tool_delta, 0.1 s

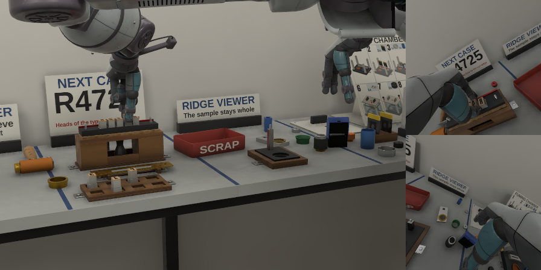R 351 279 1569, 0 100 0, -16 0 99, 119, tips 21 -14 152, 30 130 154, 6 130 155. L -197 313 1499, 0 100 4, 46 3 -89, 4, tips 21 -41 153, 24 -75 154, 9 -56 78. Base. Camera 1240, 0 24 97, 100 1 0

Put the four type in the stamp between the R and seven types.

R500500500 L500500506500500500496t502484496i502516495m500500500
